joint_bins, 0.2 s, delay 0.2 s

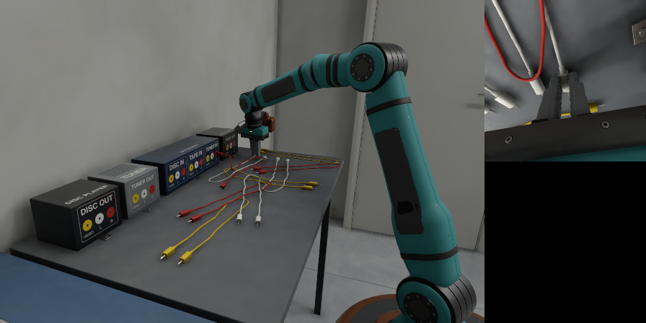R joints 41 19 90 -9 67 74, 634 -540 823, -6 -15 -99, 93 -36 0, 12. Camera 361 769 1198, 24 -93 -29, -97 -25 1

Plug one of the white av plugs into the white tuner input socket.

127 119 136 109 108 103 0
